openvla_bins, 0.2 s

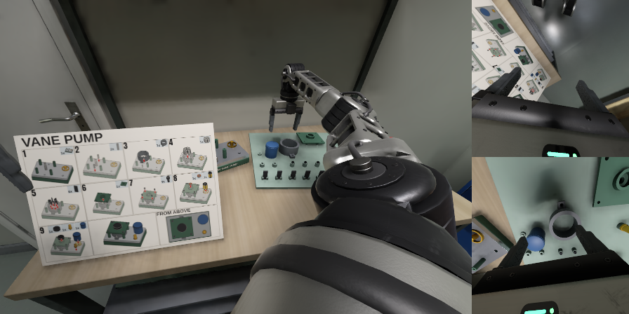R 199 -123 705, 0 81 59, 99 -8 11, 95. L -309 59 173, 0 81 59, -61 46 -64, 110. Base. Head -52 36. Camera 437, 0 -81 -59

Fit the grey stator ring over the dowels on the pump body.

127 128 128 128 128 128 221 128 128 128 128 128 128 255 128 128 118 128 128
